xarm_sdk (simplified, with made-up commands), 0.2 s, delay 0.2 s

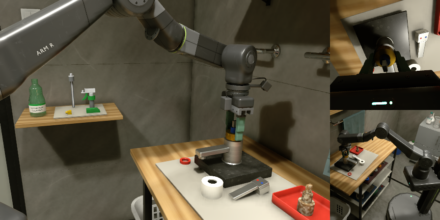R 714 -322 130, 1 0 -100, -73 -69 0, 47. Camera -60 -506 410, 85 46 -26, 48 -88 1
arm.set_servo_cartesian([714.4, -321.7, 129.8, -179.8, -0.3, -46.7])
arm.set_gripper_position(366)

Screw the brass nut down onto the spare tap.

arm.set_servo_cartesian([714.1, -322.1, 129.6, -179.9, -0.2, -70.4])
arm.set_gripper_position(289)
